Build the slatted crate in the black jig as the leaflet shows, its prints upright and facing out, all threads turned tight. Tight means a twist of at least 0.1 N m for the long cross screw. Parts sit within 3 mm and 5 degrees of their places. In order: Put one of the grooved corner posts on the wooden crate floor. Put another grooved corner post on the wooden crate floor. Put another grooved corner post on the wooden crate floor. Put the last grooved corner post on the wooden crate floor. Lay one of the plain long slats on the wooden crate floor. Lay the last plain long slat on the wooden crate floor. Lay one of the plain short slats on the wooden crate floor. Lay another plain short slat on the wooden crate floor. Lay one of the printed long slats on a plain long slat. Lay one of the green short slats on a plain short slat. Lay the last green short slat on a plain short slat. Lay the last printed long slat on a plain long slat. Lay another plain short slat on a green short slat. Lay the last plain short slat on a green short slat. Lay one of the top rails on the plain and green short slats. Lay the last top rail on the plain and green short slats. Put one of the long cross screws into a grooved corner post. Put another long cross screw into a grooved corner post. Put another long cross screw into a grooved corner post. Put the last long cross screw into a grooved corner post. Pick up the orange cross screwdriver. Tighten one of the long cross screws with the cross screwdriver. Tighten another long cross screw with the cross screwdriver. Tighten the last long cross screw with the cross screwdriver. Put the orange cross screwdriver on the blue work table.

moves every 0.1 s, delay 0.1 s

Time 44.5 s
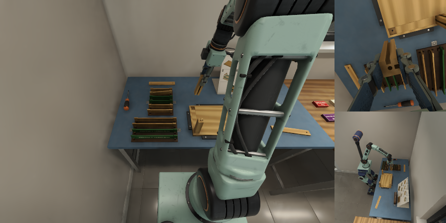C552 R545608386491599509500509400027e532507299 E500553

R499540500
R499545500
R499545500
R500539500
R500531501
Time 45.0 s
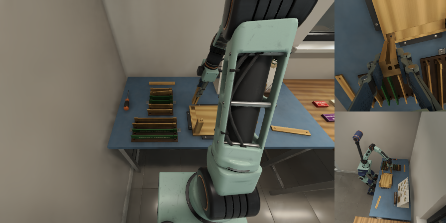C552 R544630386491599509500509400027e532512308 E500553

R500522500
R499514500
R500507499
hold
R500500500
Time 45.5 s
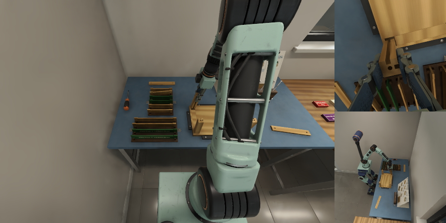C552 R545639386491599509500509400027e533515313 E500553

hold
R500500500500499500500
R501503500
R501506501
R501506501
R501505501
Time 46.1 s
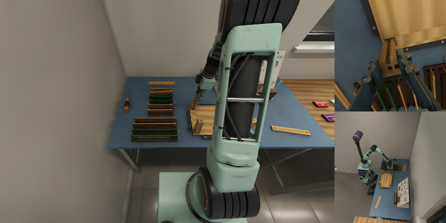C552 R545641386491599509501509400027e533516314 E500553

R501502499
R501501498
R502500498
hold
R499500501498500498500
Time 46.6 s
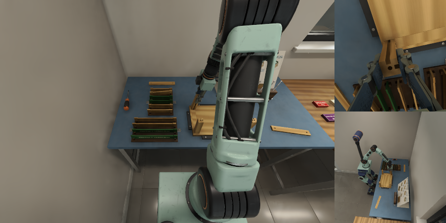C552 R545642386490599509501510400027e533516314 E500553

R497501502496500495500
R495503504495500494500
R495504504496500494500
R495505504497500496500
R496505503498500497500
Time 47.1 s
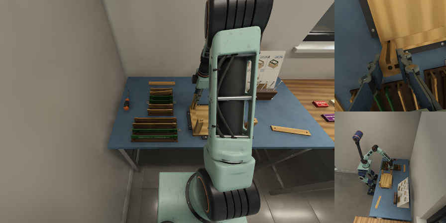C553 R543643387499600503501503400027e528519318 E500553

R498504503
hold
hold
R500500500500500501519
hold
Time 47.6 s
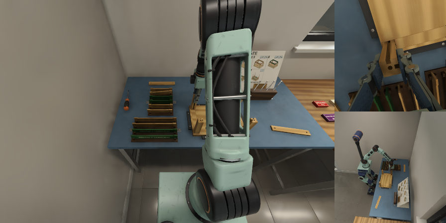C552 R543644388501600501501501400027e526521320 E500553

hold
R500500500
R500499500
R500490500
R500479500
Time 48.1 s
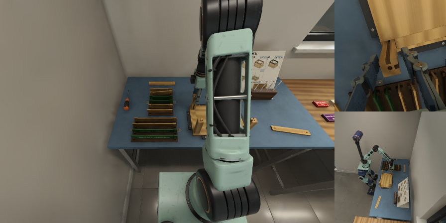C552 R542644388500600501501501400046e526521320 E500553

R498466500
R495459497
R484466491
R472480484
R462492479
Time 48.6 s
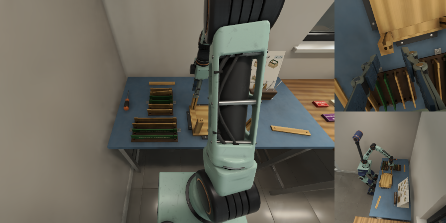C552 R538627385500600501501501400046e525514311 E500553

R456498475500500500477
R452500473
R452500473499500500500
R453501473
R452502473
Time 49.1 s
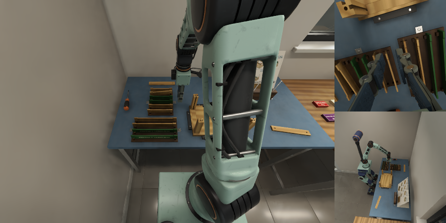C552 R514626372501600501501501400023e519508299 E500553

R453505474
R453510474
R457517476
R460525477
R467535481
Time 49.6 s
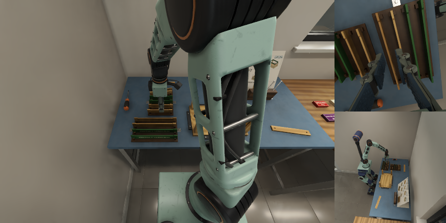C552 R489631358501600501501501400023e512506292 E500553

R477540487
R488535493
R495524497
R499512499
hold
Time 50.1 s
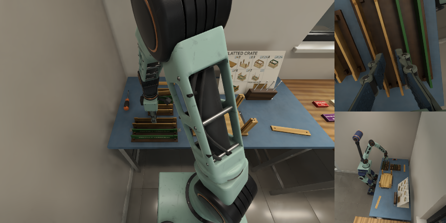C552 R480648352500600501501500400023e502512298 E500553

R500500500
R500500500
R500501500
R499507500
R498513500
R497521500
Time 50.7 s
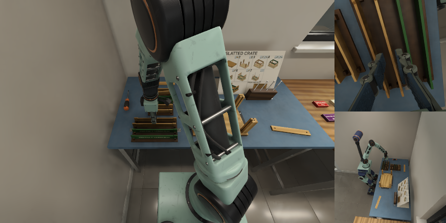C552 R480650353500600501501501400023e502513299 E500553

R498525500
R499522500
R500516500
R500508500
hold
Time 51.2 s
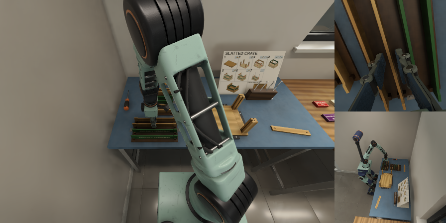C552 R479661352500600500501500400023e498519305 E500553

hold
R500499500500500500477
hold
R500500500
hold
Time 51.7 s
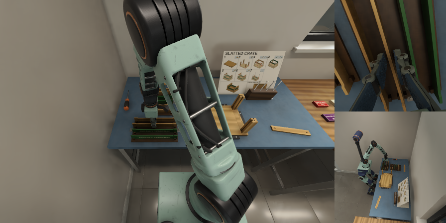C552 R479661353500600500501500400012e498519306 E500553

hold
hold
hold
hold
R500491500
R500481500
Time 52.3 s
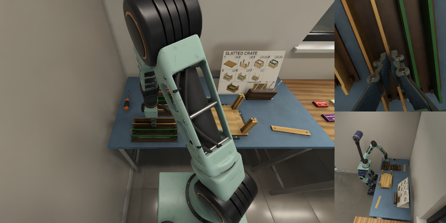C552 R479661353500600501501501400005e497519306 E500553

R502468500
R506459500
R516455500
R525457500
R535465501
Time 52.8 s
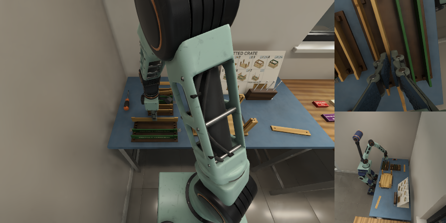C552 R482643353500600501501501400005e505510295 E500553

R542471501
R548477500
R549481499
R551486499
R551489498
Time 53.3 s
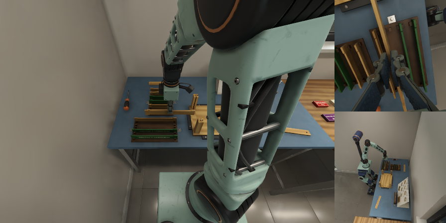C552 R505628353499600501501501400005e520503285 E500553

R552492497
R552493496
R551495495
R552496494
R552498493
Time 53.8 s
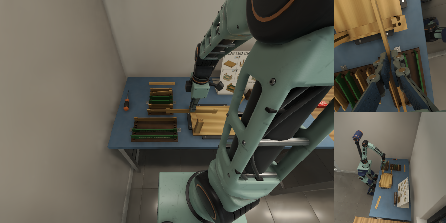C552 R533624351500600501501501400005e528500281 E500553

R552499492
R552500492
R551500491
R550500491
R546500491
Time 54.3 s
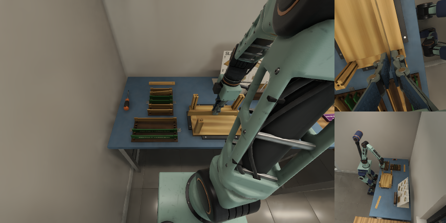C552 R561623347499600500501500400005e534501282 E500553

R536500492
R524501495
R511506498
R504510499
R500507499
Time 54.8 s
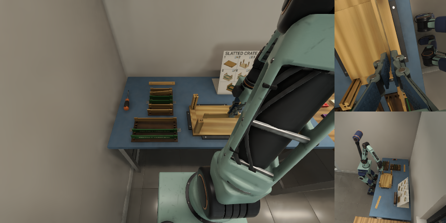C552 R578624344500600500501500400005e537502286 E500553

R500502500
hold
hold
R500503500
R500506500
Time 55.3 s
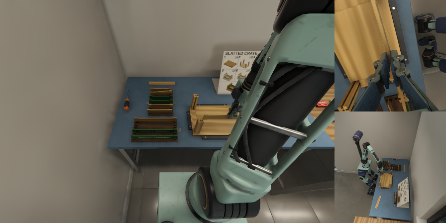C552 R578626343500600500501500400005e537502287 E500553

R500506500
R500506501
R500509501500499500500
R500512500
R500509500
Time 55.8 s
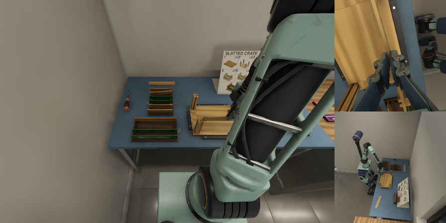C552 R578630344500600500502500400005e537503290 E500553

hold
hold
hold
R500507499
R500515500
R500523500
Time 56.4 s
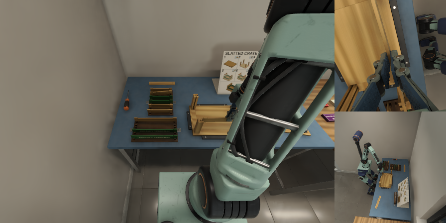C552 R578633344500600500502500400005e538504293 E500553

R500528500
R500529500
R500529500
R500529500
R500528500
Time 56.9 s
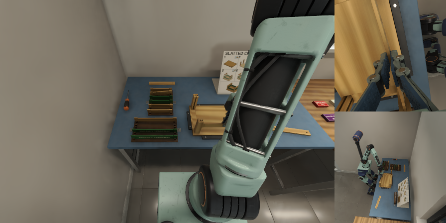C552 R578648344500600500502500400005e540509304 E500553

R500523500
R500517500
R500508500500500500500
hold
hold
